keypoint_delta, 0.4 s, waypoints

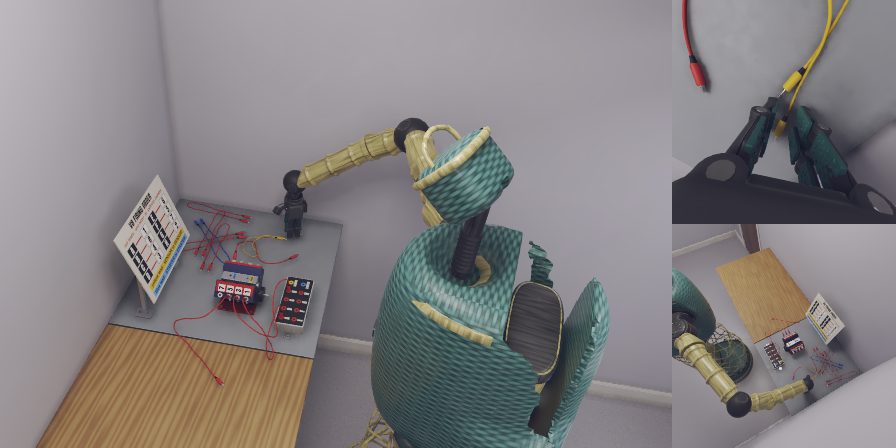R -45 1501 1718, -1 100 0, -30 0 95, 26. Base. Camera 1534, 5 65 76, 100 -8 0

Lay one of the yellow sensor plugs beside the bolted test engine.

R500503500502500501497500500 B500500500
